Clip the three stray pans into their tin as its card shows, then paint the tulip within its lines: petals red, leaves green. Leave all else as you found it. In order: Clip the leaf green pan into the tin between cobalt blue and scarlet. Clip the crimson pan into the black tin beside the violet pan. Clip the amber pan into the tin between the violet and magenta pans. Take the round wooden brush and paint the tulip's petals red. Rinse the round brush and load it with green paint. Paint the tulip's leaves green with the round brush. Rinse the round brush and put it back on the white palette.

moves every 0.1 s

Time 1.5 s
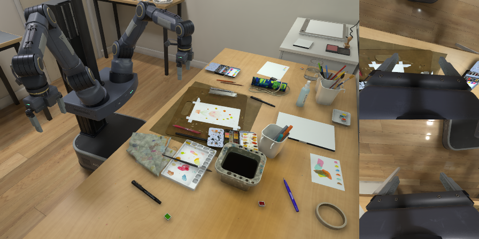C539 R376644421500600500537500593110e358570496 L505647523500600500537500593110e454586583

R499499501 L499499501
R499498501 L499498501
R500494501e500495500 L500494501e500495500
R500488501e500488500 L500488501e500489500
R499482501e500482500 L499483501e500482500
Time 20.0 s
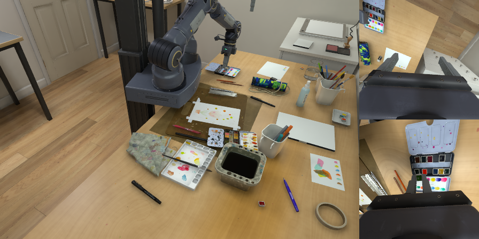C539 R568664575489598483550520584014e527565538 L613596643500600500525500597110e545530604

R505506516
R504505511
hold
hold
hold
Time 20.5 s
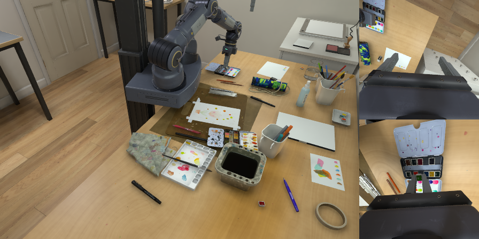C539 R571666580489598483550520584014e529571540 L613596643500600500525500597110e545530604

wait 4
R498499499
hold
R499499499
hold
hold
hold
R500502500499499500500
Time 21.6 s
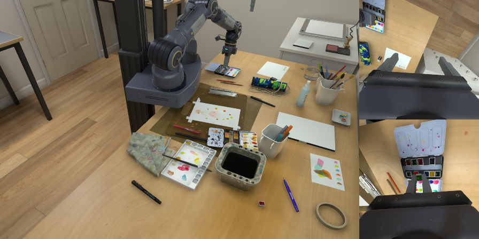C539 R570666580489598483550520584014e529571540 L613596643500600500525500597110e545530604

R500505501499498499500
R500506501
R500504501
R500505500
R499505499
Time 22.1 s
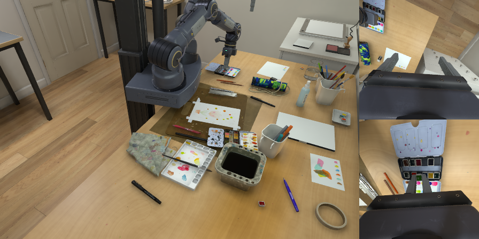C539 R571668581490598482549520585014e529574541 L613596643500600500525500597110e545530604

R499503500501500500500
R499501501503500499500
R499501500509500495500
R499501499514500492500
R499500498512500493500
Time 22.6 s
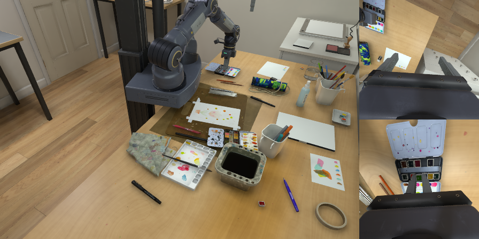C539 R571670581496600494549507587014e528567539 L613596643500600500525500597110e545530604

R500500498507500496500
R500501499
R500503499
hold
hold
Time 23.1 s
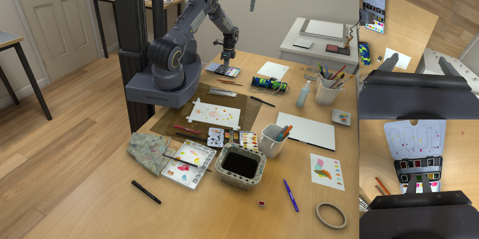C539 R571671581500600500549500587014e528564537 L613596643500600500525500597110e545530604

hold
R499500499500500500510
R499499499500500500507
R499496499
R499493499
R499493499
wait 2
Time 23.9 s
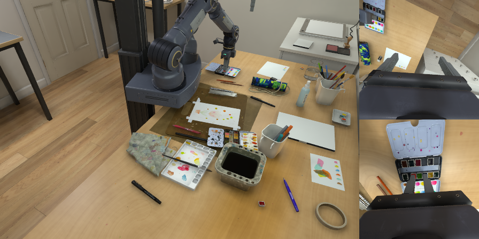C539 R571669581500600500549500587021e527562536 L613596643500600500525500597110e545530604

R499499500
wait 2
R498499500500500500479
hold
R498500500
R499502499
R499505499
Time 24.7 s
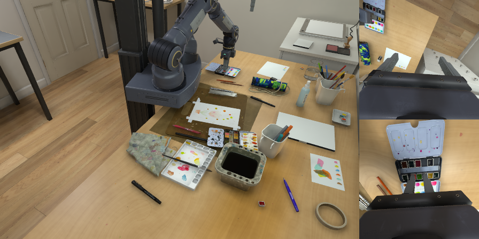C539 R571669581500600500549500587021e527563537 L613596643500600500525500597110e545530604

R499507499
R499506500
R499504499
hold
hold
hold
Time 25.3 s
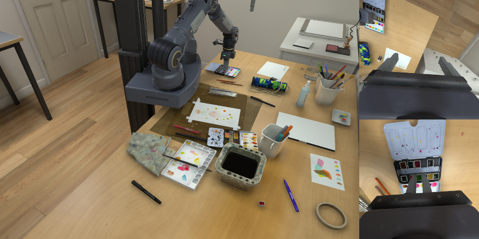C539 R571671581500600500549500587014e528564537 L613596643500600500525500597110e545530604

hold
R498505499500500500510
R498505499500500500507
hold
R498505498
R497501497
R497495497
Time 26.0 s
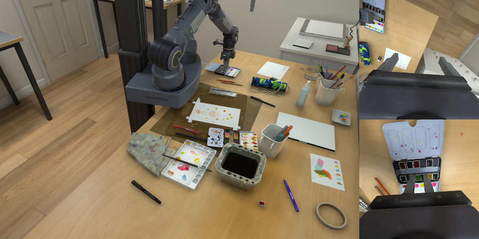C539 R571671581500600500549500587021e527564537 L613596643500600500525500597110e545530604

R498491498
hold
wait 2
R499499500500500500479
hold
hold
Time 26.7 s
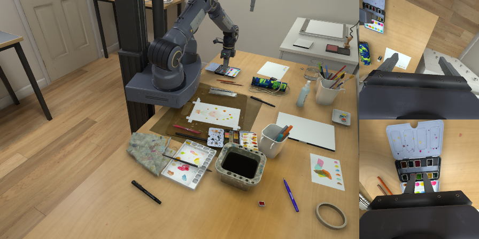C539 R571669581500600500549500587021e527562537 L613596643500600500525500597110e545530604

hold
hold
hold
R499500499
R499504499
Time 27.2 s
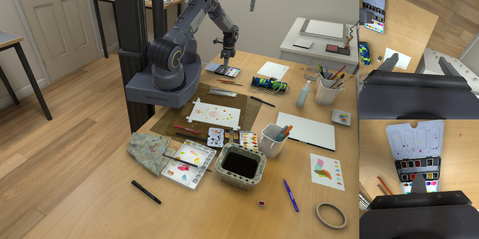C539 R571669581500600500549500587000e527562537 L613596643500600500525500597110e545530604

R499507499
R499508499
R499506499
R499505499
hold
hold
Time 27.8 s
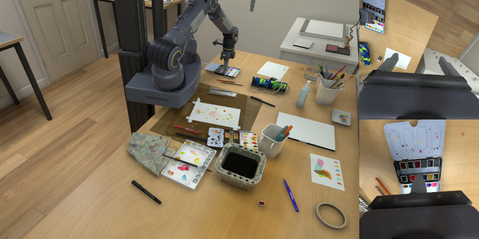C539 R571671581500600500549500587000e528564537 L613596643500600500525500597110e545530604

R499495498499500500524
R499485495
R499475485500499500500
R499473472501498500500
R499480458501498500500
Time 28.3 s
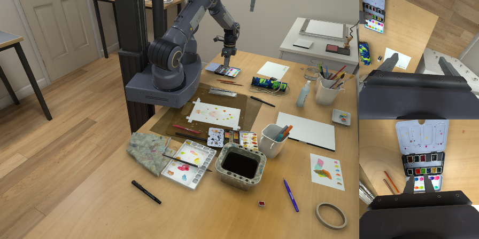C539 R571663575500600500548500588024e526555532 L613596643500600500525500597110e545530604

R499488448500497500500
R499491441499497500500
R498491437499496500500
R498491436500496500500
R499491436500497500500
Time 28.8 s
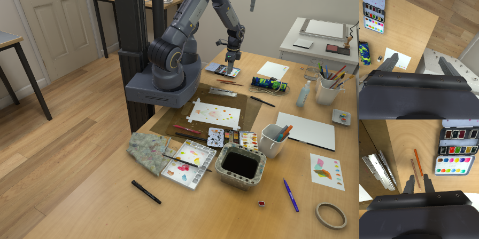C539 R570658545500600500543500590024e528540515 L613596643500600500525500597110e545530604

R499491435500497500500
R499491436499497500500
R499491435499496500500
R499491435499496500500
R498492437500497500500
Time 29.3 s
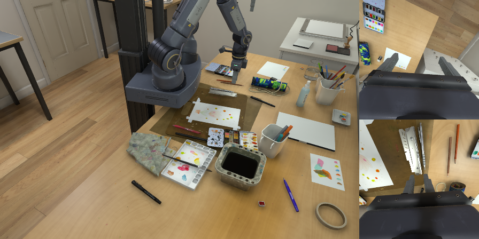C539 R570653511500600500537500593024e528531493 L613596643500600500525500597110e545530604

R498491435500497500500
R499491435500496500500
R499491436499496500500
R499492436499497500500
R499491435500497500500
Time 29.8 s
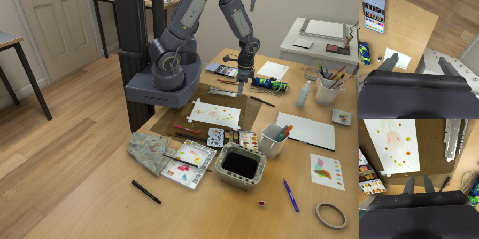C539 R570649477500600500531500595024e525526470 L613596643500600500525500597110e545530604

R499491437500497500500
R499491437499496500500
R499492436499496500500
R498492437500497500500
R499491436500497500500
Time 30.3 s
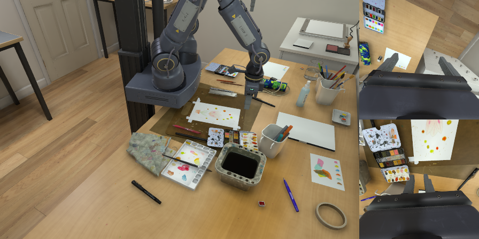C539 R569645444500600500525500597024e519527452 L613596643500600500525500597110e545530604

R499491436500497500500
R499492437499496500500
R499491435499496500500e500509481
R499491436500497500500
R499492437500497500500
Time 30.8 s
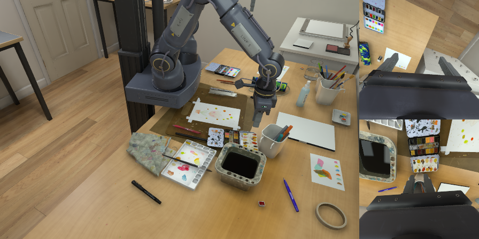C539 R569640410500600500519500598024e517531440 L613596643500600500525500597110e545530604

R499492437499496499500
R499492437499496499500
R499492438500497500500
R499493436500497500500
R499499438500496500500
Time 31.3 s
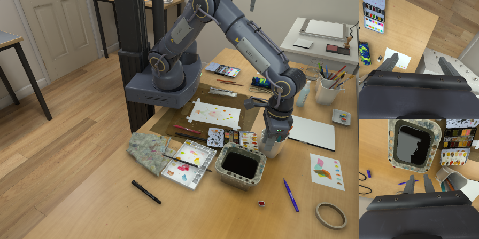C539 R568636377500600500513500599024e520541427 L613596642500600500525500597110e545530604

R499508438499496499500
R500525446499497499500
R500538455
R500546469
R499545481
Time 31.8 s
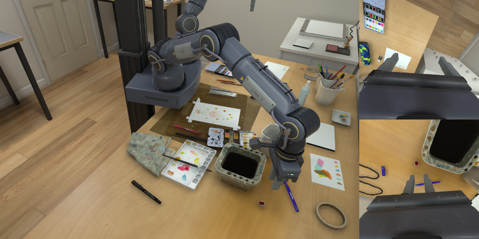C539 R568651351500600500508500600024e526565411 L613596642500600500525500597110e545530604

R500533490
R500521495
R500510498
hold
hold
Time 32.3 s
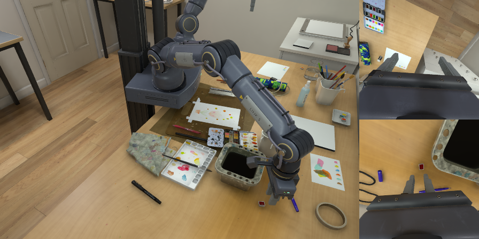C539 R568661348500600500508500600024e527573408 L613596642500600500525500597110e545530604

hold
hold
hold
R500499501
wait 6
R496506502500502500500
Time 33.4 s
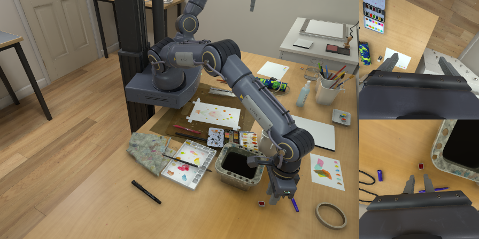C539 R568661348500600500508500600024e527573409 L613596642500600500525500597110e545530604

R494514504500503500500
R492521505500504500500
R492523505500504500500
R494519504
R497514502500501500500
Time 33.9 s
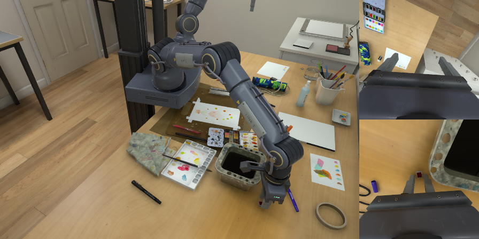C539 R565671350500600500514500599024e527574408 L613596642500600500525500597110e545530604

R499507500
hold
hold
hold
R499499501
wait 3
R499499500500500500493
hold
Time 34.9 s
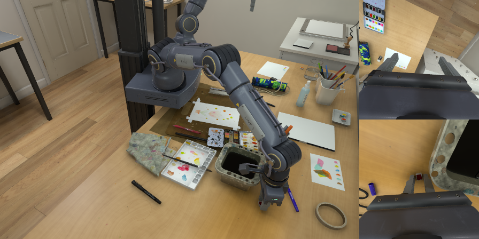C539 R565673350500600500514500599024e527576408 L613596642500600500525500597110e545530604

hold
hold
hold
R499499501500500500493
hold
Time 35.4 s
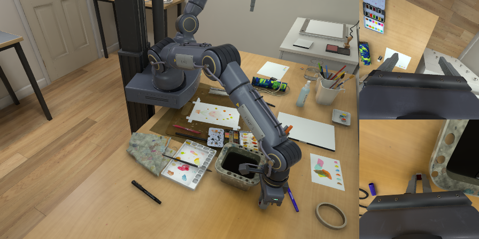C539 R565673350500600500514500599014e527576408 L613596642500600500525500597110e545530604

R500499500
R501494500500500500494
R502484500
R503469501500501500504
R503455504
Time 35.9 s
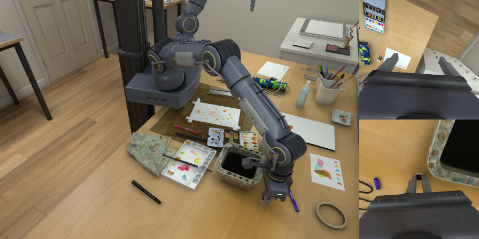C539 R566664350500600500515500599014e527572409 L613596642500600500525500597110e545530604

R501446509501501500500
R497444514502502500500
R496452523502502500500
R497464535502503499500
R500480546
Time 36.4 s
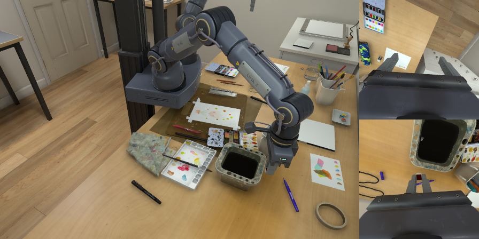C539 R566641363501600502519498598014e522553417 L613596642500600500525500597110e545530604

R502492555501503500500e495466528
R503500560502503500500e497471528
R503502564502503500500
R503503566502503500500
R503503565502502500500
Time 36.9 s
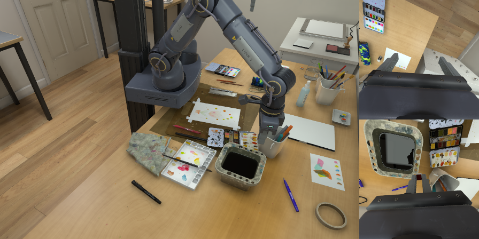C539 R568641395501600504524496597014e519537431 L613596642500600500525500597110e545530604

R503503566502502499500
R503503566502503499500
R503503566502503499500
R503503567502503500500
R502503567502503500500
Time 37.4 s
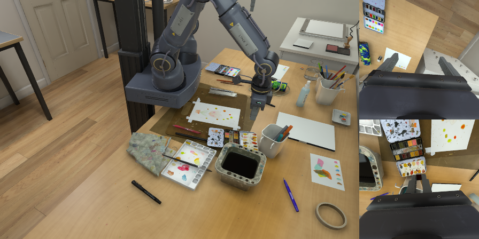C539 R570643430503600507529493596014e517529443 L613596642500600500525500597110e545530604

R502503566
R501504565502502499500
R500505564502503499500
R500505565502503499500
R499505564502503500500
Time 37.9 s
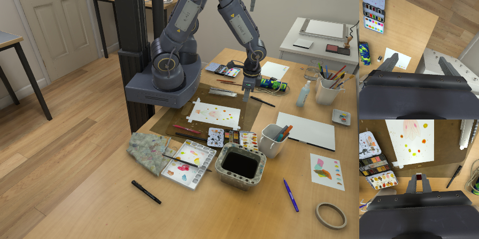C539 R571646464504600509533490594014e520526456 L613596643500600500525500597110e545530604

R499505565502503500500
R498505566502503499500
R497506565502502499500
R497506563502502499500
R498506566502503499500
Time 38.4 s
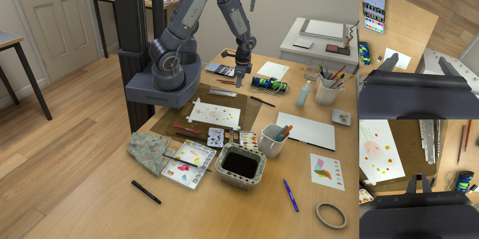C539 R571649499505599511537488592014e525526474 L613596643500600500525500597110e545530604

R498506565502503499500
R497506565502503500500
R497506563502503499500
R497506564502502499500
R497506564502502499500
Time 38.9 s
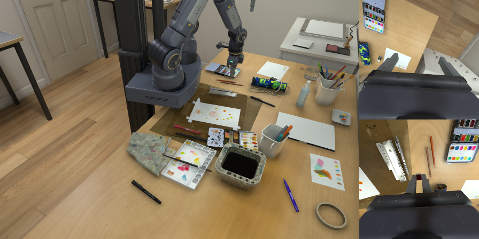C539 R570653533507599513542485590014e527531497 L613596643500600500525500597110e545530604

R497506564502503499500
R497506566502503499500
R497506565502503499500
R498506564502502499500
R497506563502502499500
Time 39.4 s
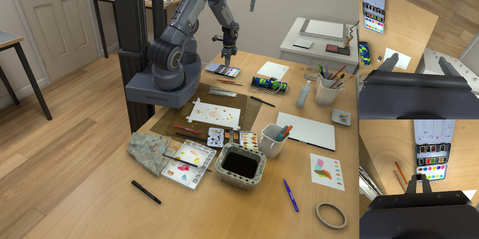C539 R569656568509598515546482587014e524541520 L613596643500600500525500597110e545530604

R497506562502503500500
R498507552
R499509539501501499500
R499511528502501499500
R499512522
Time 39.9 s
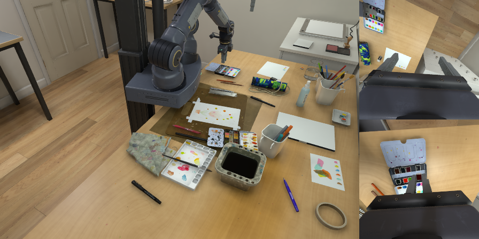C539 R569661590509598517549480585014e521554535 L613596643500600500525500597110e545530604

R500512518
R500511514
R499508509
hold
R499500500
hold
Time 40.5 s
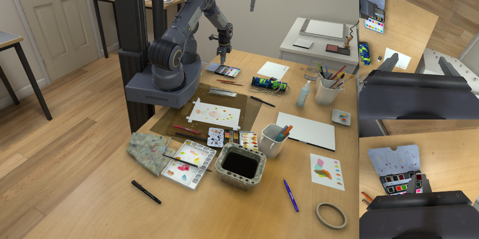C539 R569666596510598518549480585014e522560539 L613596643500600500525500597110e545530604

hold
hold
hold
R499499498
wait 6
R500504498
R501508498499500500500
